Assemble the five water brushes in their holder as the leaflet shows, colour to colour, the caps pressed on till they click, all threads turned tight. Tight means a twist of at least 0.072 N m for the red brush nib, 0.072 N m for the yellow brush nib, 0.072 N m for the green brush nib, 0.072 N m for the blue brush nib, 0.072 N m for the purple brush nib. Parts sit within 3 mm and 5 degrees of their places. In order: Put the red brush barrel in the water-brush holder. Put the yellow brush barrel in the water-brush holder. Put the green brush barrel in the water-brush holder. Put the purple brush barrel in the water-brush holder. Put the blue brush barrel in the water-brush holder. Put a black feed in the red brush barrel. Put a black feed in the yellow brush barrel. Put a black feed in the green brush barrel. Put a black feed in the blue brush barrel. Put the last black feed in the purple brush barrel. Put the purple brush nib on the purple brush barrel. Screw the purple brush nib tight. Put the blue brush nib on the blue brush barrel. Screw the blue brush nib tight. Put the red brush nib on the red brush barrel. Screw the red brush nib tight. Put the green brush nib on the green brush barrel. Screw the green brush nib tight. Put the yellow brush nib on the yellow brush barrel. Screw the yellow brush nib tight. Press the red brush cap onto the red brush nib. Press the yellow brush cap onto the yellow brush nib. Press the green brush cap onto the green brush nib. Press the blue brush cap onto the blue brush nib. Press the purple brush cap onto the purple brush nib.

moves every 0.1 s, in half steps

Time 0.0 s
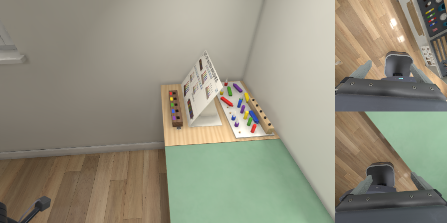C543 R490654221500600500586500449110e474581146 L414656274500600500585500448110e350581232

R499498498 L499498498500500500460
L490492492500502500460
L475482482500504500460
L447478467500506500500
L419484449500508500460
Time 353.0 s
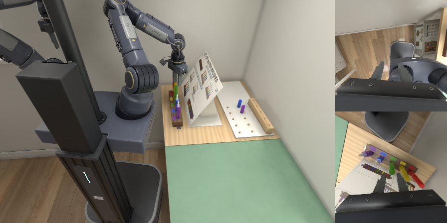C543 R511651473500600500441500581030e444553472 L370598471500600500599500485041e333535403

R582414506504476495500
R596420506506472494500
R604428508506466495500
R610438508503460497500
R617452508501454498500
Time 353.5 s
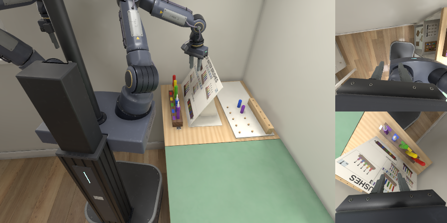C543 R536631476503600505421500561034e462543468 L371598471500600500599500485041e333535403

R621464507500446500500
R624482506498436501500
R622500505494432500500e622524504
R622518504490428499500e619546513
R618534502487428500500e612560515
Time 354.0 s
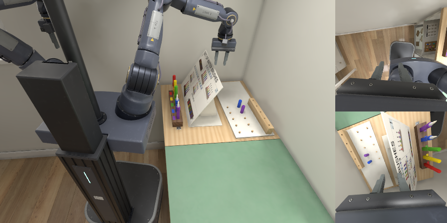C543 R569628478500600500400500507034e495547468 L371598471500600500599500485041e333535403

R610554502488432498500e602572516
R602574500487438496500
R586592499487446494500
R571604499487458494500
R557616498488468492500
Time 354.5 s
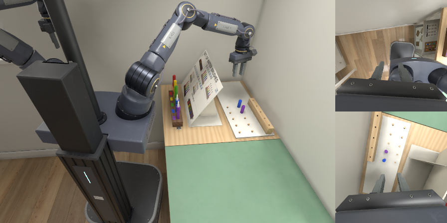C543 R595647478505599489410499456034e518567472 L371598471500600500599500485041e333535403

R545622497490476493500
R531620493494482494500
R524612490495488494500
R516594490497492495500e520568508
R509566490e511550505
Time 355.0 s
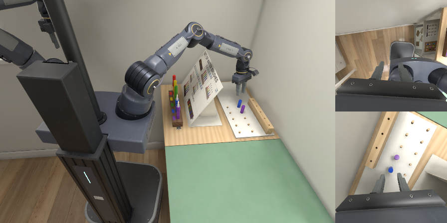C543 R604677476511598483418500442034e527588474 L371598471500600500599500485041e333535403

R504532495
R499510496500500500500
hold
hold
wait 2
R496496501
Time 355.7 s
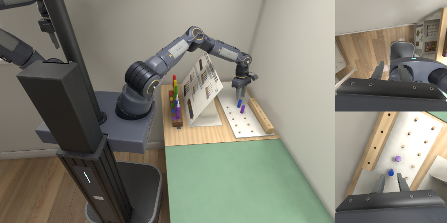C543 R605682475512598483419500442034e527591474 L371598471500600500599500485041e333535403

hold
hold
hold
R502512494
R502526492
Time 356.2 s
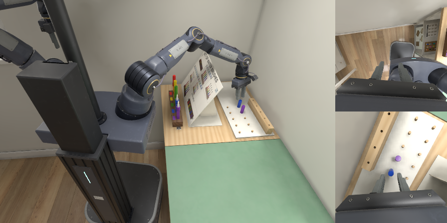C543 R605682475512598483419500442034e528592474 L371598471500600500599500485041e333535403

R503536490
R504534493
R502532492
R502526494501500498465
R501516496
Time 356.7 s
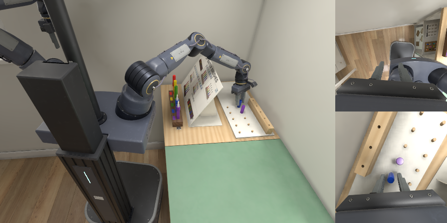C543 R606692473512598483419500442034e530598473 L371598471500600500599500485041e333535403

hold
hold
hold
hold
hold
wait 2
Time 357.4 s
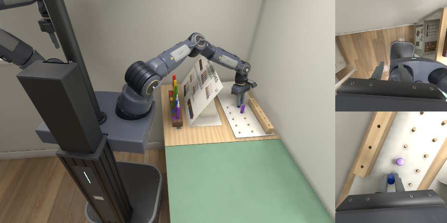C543 R606692473513598483419500442018e530598473 L371598471500600500599500485041e333535403

R496478499500502500500
R492456498500506500500
R481430494502522501500
R466412490503542503500
R452396487505558504500
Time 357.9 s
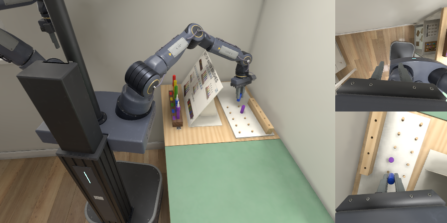C543 R601676472508598483408501461018e527588474 L371598471500600500599500485041e333535403

R444392485505566504500e456426508
R440390484506570502500
R438390485506572502500
R438392485506572502500
R435390487506570500500
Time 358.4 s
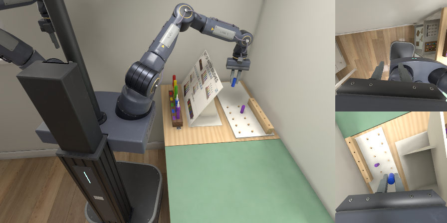C543 R585648468497599488403500525018e514567474 L371598471500600500599500485041e333535403

R433392488507568498500e433430492
R431396487507564498500e427436493
R426402490507556496500
R421414491508548494500
R411444492506538495500
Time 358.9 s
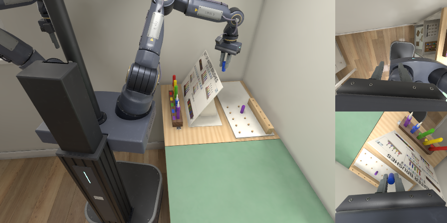C543 R566623466497600497428500569018e494549471 L371598471500600500599500485041e333535403

R401474489501528498500
R391504486497526503500e404490506
R386528484494526506500e408506514
R384546482493526508500e414516516
R387554480493526510500
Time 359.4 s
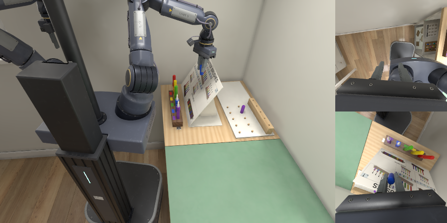C543 R539627463494600496445500584018e469546472 L371598471500600500599500485041e333535403

R391558480493524510500
R393564482494524513500
R401570483494522513500
R415572485495518511500
R443564489498512508500
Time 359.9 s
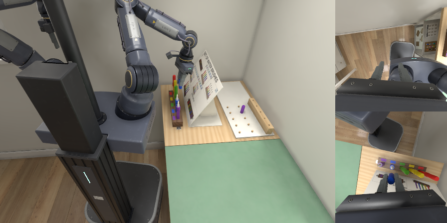C543 R513645459482598492464501593018e455552475 L371598471500600500599500485041e333535403

R469552493499508504500
R489530497
hold
hold
R501498498
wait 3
R502500499
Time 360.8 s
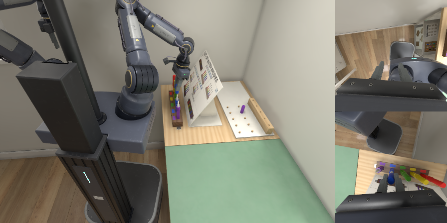C543 R508652458480598492467501594018e455555477 L371598471500600500599500485041e333535403

hold
hold
R501500498
hold
R501506498
R501518498501500502500
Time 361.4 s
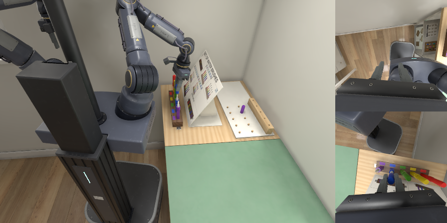C543 R509653458480598493467501594018e455555477 L371598471500600500599500485041e333535403

R501528498
R501532498
R499530498
R499528498
R501524498
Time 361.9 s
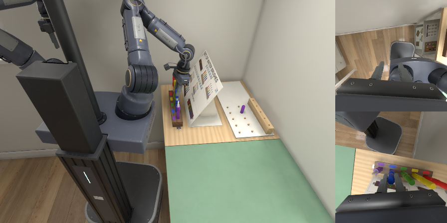C543 R509661458479598493467500594018e460558481 L371598471500600500599500485041e333535403

R501522498
R501520498
R501516498
R501514498e503514511
R501518498
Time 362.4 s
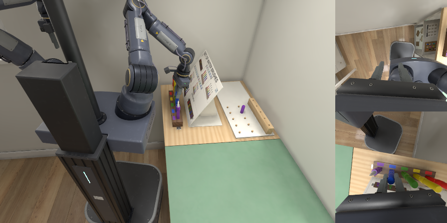C543 R509664458480598493467500594018e462560483 L370598471500600500599500485041e333535403

R501520498
hold
R499516498
R499506498
R499496498
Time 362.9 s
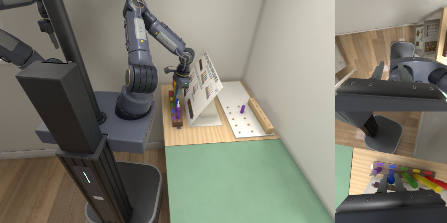C543 R509664458480598493467500594018e462561483 L370599471500600500599500485041e333535403

R501488498
R501484498
R499488498
hold
hold
hold
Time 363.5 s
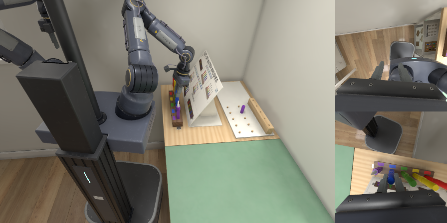C543 R509662458480598493467500594018e461559482 L371598471500600500599500485041e333535403

R501508498
R500516500500500500513
R500514500
R501504498
hold
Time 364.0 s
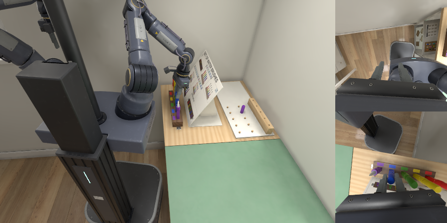C543 R509664458480598493467500594027e462560483 L371598471500600500599500485041e333535403

hold
hold
R501496498
R504480499
R508462500
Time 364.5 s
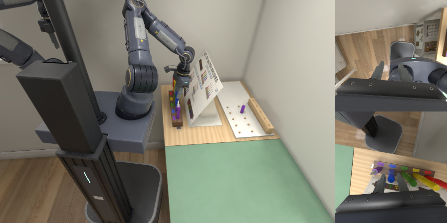C543 R509662458480598493467500594031e461560482 L371598471500600500599500485041e333535403

R510450501
R516444503499498502504
R534430506499492504500
R555418506496484505500
R576418504495476509500e552484493
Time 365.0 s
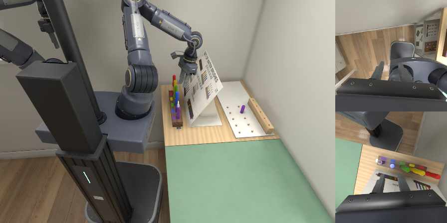C543 R516646460478597491461500592035e461552477 L370598471500600500599500485041e333535403

R594424506494468513500
R605434505492462512500
R612440503492458512500
R613448501493458510500
R617454500493458508500
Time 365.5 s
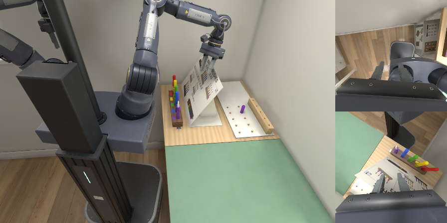C543 R547627461474593474430500571035e485552476 L371598471500600500599500485041e333535403

R618470498497456503500
R620486497501454498500
R611518498506452495500e572534497
R598552500507452496500e562542502
R589580504505450497500e556552507
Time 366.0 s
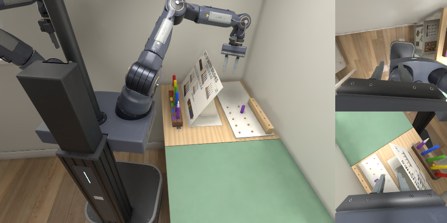C543 R574630461486593467408500539035e506560474 L371598471500600500599500485041e333535403

R579594507502450499500e552560509
R574604510500448500500e547568512
R567608512498450499500
R563612513496450499500
R559612514495452496500
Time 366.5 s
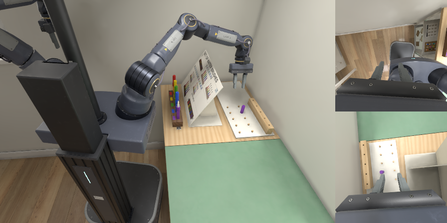C543 R594656464501593463400499495035e519578476 L371598471500600500599500485041e333535403

R555612510495454496500
R548606506497462497500
R536584498499474498500
R521562494501484498500
R508534494
